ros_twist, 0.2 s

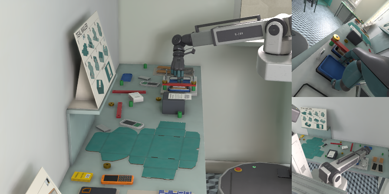R 558 -97 37, 1 -1 -100, -11 99 -1, 54, tips 16 12 122, 24 81 123, 7 80 123, -8 28 65, -17 30 57. Base. Camera 271 2451 941, 17 -91 -37, -98 -19 0

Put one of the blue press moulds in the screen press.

twist: {linear: {x: 0.002, y: -0.003, z: -0.021}, angular: {x: -0.01, y: -0.01, z: 0.00}}
gripper: {position: 0.039}
thumb: {thumb_x: 0.000, thumb_y: 0.000, thumb_z: 0.000}
index: {index_x: 0.000, index_y: 0.000, index_z: 0.000}
middle: {middle_x: 0.000, middle_y: 0.000, middle_z: 0.000}
ring: {ring_x: 0.000, ring_y: 0.000, ring_z: 0.000}
little: {little_x: 0.000, little_y: 0.000, little_z: 0.000}
cmd_vel: {linear: {x: 0.000, y: 0.000}, angular: {z: 0.00}}
